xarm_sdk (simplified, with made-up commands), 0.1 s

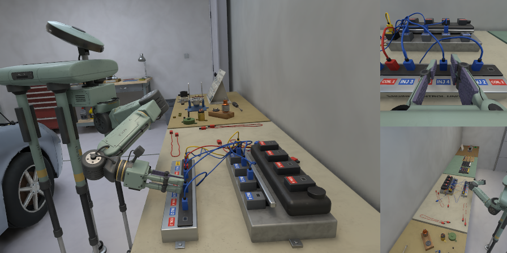R 723 -407 81, 91 27 -30, 29 -96 0, 31. Base. Camera 977 -1020 447, -29 91 -29, 96 28 -8
arm.set_servo_cartesian([722.8, -406.9, 80.8, 179.3, -72.7, 17.3])
arm.set_gripper_position(219)
base.move(0.0, 0.0, 0.0)

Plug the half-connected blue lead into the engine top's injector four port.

arm.set_servo_cartesian([697.3, -413.2, 109.9, 178.8, -69.8, 13.5])
